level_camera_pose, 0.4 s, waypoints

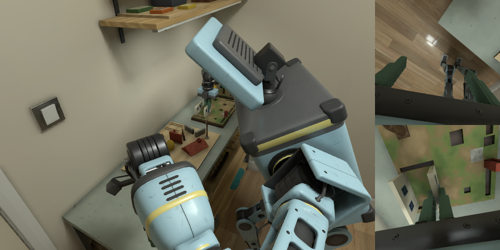R 94 669 1180, 0 100 0, 87 0 -50, 7. L -88 497 332, 1 100 0, 9 0 100, 110. Base. Camera 741, -2 56 83, 100 4 0
R523667545500600500587500450007 L478624333501600500509500600110 B500500500

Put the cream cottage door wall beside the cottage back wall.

R523669545500600500587500450000
